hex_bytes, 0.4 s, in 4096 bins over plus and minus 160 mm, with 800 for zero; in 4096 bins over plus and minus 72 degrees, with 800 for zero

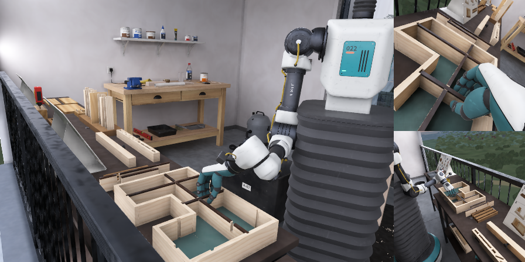R 44 451 813, -21 97 -9, -67 -8 74, 17, tips 15 30 124, 22 63 125, 4 62 125, -13 63 121, -27 65 109. Base. Camera 509, 1 28 96, 100 -3 0

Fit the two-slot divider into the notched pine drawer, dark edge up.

874845648800800800D25800800800800800800800800800800800800800800800800800800
